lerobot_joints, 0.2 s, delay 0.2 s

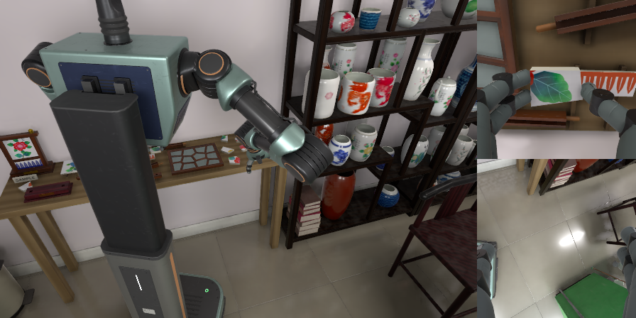R joints -52 52 140 0 -71 127, 274 -382 207, 40 -28 -87, 9 -94 34, 126, tips 0 -75 146, 12 74 147, -12 74 147. L joints 17 -5 70 -5 -87 -64, 507 195 77, 0 0 -100, -41 91 0, 49, tips 0 33 145, 12 -33 147, -12 -33 147. Torso joints 902. Base. Camera -674 -414 946, 79 12 -60, 15 -99 0
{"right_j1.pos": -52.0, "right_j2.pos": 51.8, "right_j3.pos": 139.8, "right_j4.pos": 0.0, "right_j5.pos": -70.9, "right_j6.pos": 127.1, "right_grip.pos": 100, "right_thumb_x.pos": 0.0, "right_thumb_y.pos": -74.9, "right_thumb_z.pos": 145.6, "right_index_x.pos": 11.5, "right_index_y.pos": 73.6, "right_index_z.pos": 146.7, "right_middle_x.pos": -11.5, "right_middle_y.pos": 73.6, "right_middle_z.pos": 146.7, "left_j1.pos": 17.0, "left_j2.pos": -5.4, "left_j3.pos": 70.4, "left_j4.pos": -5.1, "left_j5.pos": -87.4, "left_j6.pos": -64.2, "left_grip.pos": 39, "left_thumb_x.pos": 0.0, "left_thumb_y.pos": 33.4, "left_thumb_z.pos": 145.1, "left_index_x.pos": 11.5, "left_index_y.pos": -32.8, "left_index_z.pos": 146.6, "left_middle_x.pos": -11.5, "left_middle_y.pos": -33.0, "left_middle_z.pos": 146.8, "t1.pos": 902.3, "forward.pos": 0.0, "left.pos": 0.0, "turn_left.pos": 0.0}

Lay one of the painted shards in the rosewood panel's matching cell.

{"right_j1.pos": -52.2, "right_j2.pos": 52.0, "right_j3.pos": 139.9, "right_j4.pos": -0.1, "right_j5.pos": -70.8, "right_j6.pos": 127.4, "right_grip.pos": 100, "right_thumb_x.pos": 0.0, "right_thumb_y.pos": -74.9, "right_thumb_z.pos": 145.6, "right_index_x.pos": 11.5, "right_index_y.pos": 73.6, "right_index_z.pos": 146.8, "right_middle_x.pos": -11.5, "right_middle_y.pos": 73.6, "right_middle_z.pos": 146.8, "left_j1.pos": 16.8, "left_j2.pos": -5.4, "left_j3.pos": 70.8, "left_j4.pos": -5.1, "left_j5.pos": -87.5, "left_j6.pos": -64.2, "left_grip.pos": 28, "left_thumb_x.pos": 0.0, "left_thumb_y.pos": 22.6, "left_thumb_z.pos": 143.4, "left_index_x.pos": 11.5, "left_index_y.pos": -25.5, "left_index_z.pos": 144.8, "left_middle_x.pos": -11.5, "left_middle_y.pos": -24.3, "left_middle_z.pos": 145.5, "t1.pos": 902.3, "forward.pos": 20.4, "left.pos": 14.8, "turn_left.pos": -9.4}
